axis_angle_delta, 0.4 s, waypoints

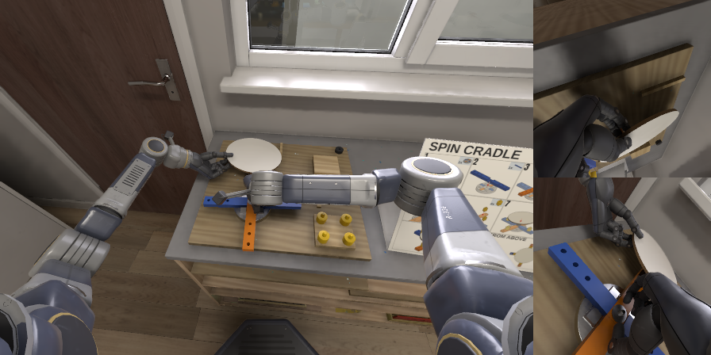R 483 44 51, 0 0 -100, 97 25 0, 20, tips 16 22 106, 17 70 108, 6 44 69, -10 42 61, -22 40 56. L 639 130 90, 34 -94 5, -1 5 100, 1, tips 15 -40 124, 24 -56 125, 5 -55 125, -10 -43 56, -22 -42 51. Base. Head 0 50. Camera 112 1 604, 65 0 -76, 0 -100 0

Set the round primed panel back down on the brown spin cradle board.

right position: 0.0 0.0 0.2; rotation: -0.66 0.57 -0.49 0.6; gripper: 2.2; thumb: -0.1 -0.1 0.0; index: -0.1 0.2 0.0; middle: 0.0 0.0 0.4; ring: 0.0 0.0 0.2; little: 0.0 0.0 0.2
left position: 0.0 -0.1 0.0; rotation: -0.69 -0.72 -0.05 0.1; gripper: 0.0; thumb: 0.0 -2.8 -1.4; index: -0.2 1.1 -0.4; middle: 0.0 1.3 -0.6; ring: 0.0 0.0 0.0; little: 0.0 0.0 0.0
base: 0.0 -0.1 0.0
head: 0.2 0.0
